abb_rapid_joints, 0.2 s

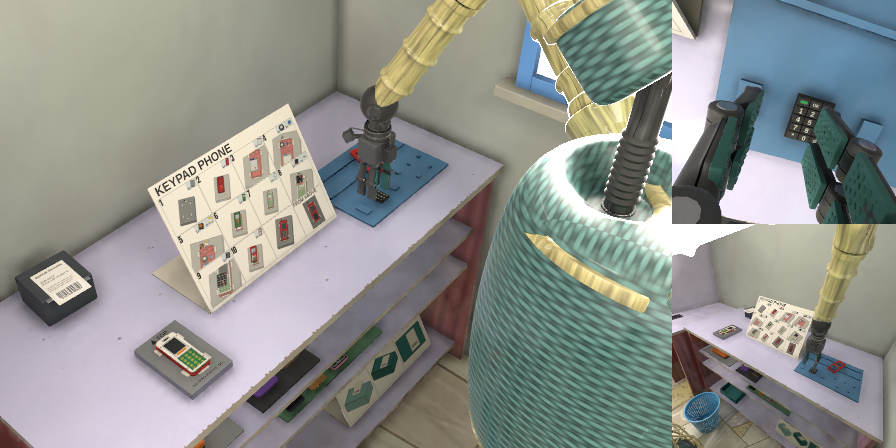R joints 126 34 2 101 -48 -28 21, 697 -494 67, 1 1 -100, -7 -100 -1, 43. Torso joints 741. Camera -106 827 1264, 43 -62 -65, -82 -58 1
MoveAbsJ [126.1,33.7,1.6,100.6,-48.5,-28.5,21.0], vmax, fine, tool0;
g_MoveTo 42.6;
Set_torso [741.4];

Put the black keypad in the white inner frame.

MoveAbsJ [125.1,35.5,1.6,98.9,-49.3,-29.3,19.8], vmax, fine, tool0;
